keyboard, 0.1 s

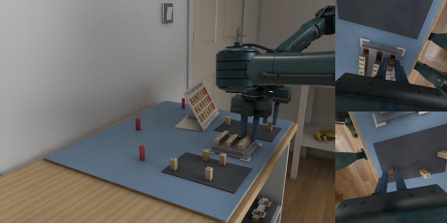R 344 370 1014, 0 100 0, -85 0 53, 21. L 244 376 895, 0 100 0, 86 0 -51, 21. Base. Camera 1222, 0 31 95, 100 1 0

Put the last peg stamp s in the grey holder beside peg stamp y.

R> f2 L> r4 z7
